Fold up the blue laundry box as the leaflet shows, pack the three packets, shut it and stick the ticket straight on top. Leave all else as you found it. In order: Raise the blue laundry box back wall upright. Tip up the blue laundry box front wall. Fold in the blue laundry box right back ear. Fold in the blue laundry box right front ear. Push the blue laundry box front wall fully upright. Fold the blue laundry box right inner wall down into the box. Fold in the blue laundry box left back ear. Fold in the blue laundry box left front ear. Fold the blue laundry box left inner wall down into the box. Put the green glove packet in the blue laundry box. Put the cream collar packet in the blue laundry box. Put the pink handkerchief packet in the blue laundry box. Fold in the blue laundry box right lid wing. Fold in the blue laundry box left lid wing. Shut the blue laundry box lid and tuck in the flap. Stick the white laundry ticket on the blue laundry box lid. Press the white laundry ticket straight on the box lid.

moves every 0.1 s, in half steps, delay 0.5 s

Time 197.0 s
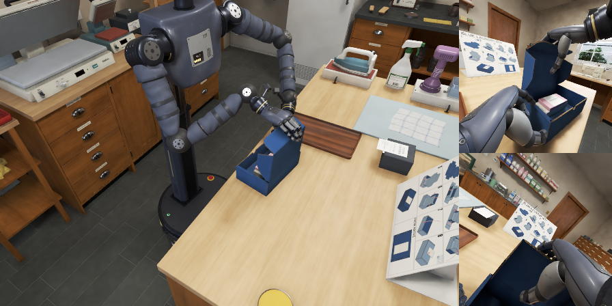C543 R551685469536590475572456446081t515499625i521595625m504595626r488596622l473594607e448688470 L548713502442559443450530582038t515487624i514413625m506456574r490460566l479461560e563653616

R470498517504504507500 Li500515499
R447498534507506512500 Li500515499
R439502546512504514500 Li500516499
R442510549514502517500e488512523 Li500516499
R446520548517500520500e491510523 Li500515499
R451528544521500525500i500498501e495510528 Li499513499
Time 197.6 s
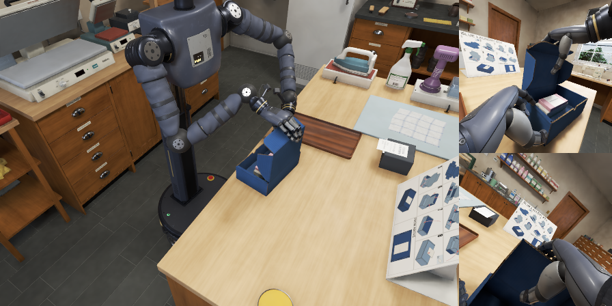C543 R550685469535590475572457445081t515499625i521595625m504595626r488596622l473594607e448688470 L548713501442559443450530581037t515487624i514415625m506456574r490460566l479461560e563653616

R461538535523500528500m500498500e500508528
R478542521523500528500i500497501e504504523
R502542496517502520500e508500509
R520538478
R529538473497500497500i500498500m500499500
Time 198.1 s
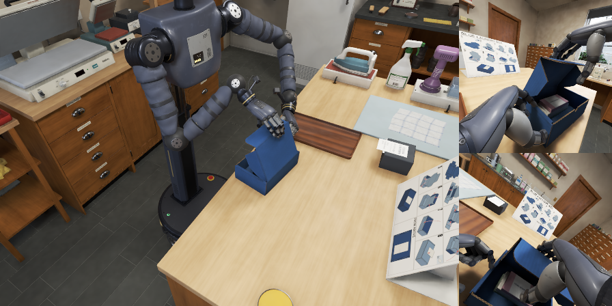C543 R534687482520597486575475439083t515499625i521597625m504596625r488596622l473595607e444692476 L548713501442559443450530581034t515487624i515420625m506456574r490460566l479461560e563653616

R529538473492500491500
R528538474494500492500t500503500 Li499512499
R525538477496500495500e494494477
R515530487497500497500t500504501e493494470
R503522497t500505501e489496478
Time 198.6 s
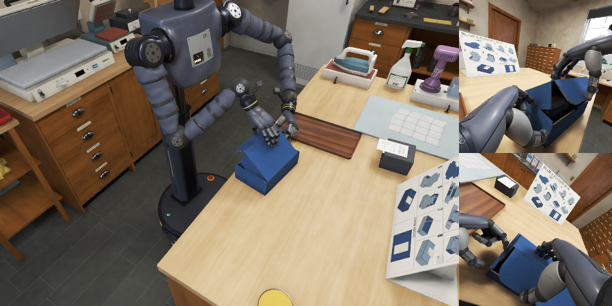C543 R532698484505600499577496437083t515497624i521595626m504595625r488596622l473595607e445693480 L548713501442559443450530581034t515487624i515420625m506456574r490460566l479461560e563653616

R495520504e488500492
R492520506503500503500t500506501
R485520513510500512500t499506500
R479518518513500518500t499506501
R477524522507500512500t500505501m500496501r500497500l500499501 Li499512498
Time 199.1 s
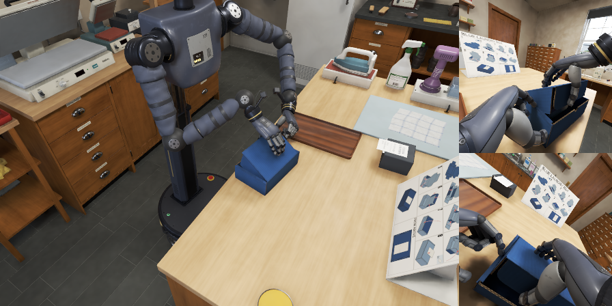C543 R538706479510599495577489437084t515495624i521594625m504595625r488596622l473595607e442692475 L548713501442559443450530581034t515487624i515420626m506456574r490460566l479461560e563653616

R478526521501500502500t500508501i500494501m500493501r500495500l500498501
R486516512t501511501i500493501m500493501r499500500l500501499 Li499510498
Rr500502500
R498506501t500492499i500504499 Li499511499
Ri500506499l499503499
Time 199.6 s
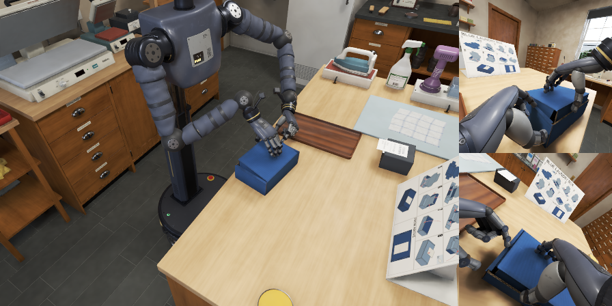C543 R534709482504600499577496437083t515500625i521596625m504601625r488596622l473595607e441692475 L548713501442558443450530581033t515487624i515421626m506456574r490460566l479461560e563653616

Rt500489499i500507499m500494501
Rt500496500i500502500m500493501
Rt500499500m500492500 L501510504
R500506500i500499500m500491500 L505496503506506500500
Ri500499500m500491500 L516474507506508500500
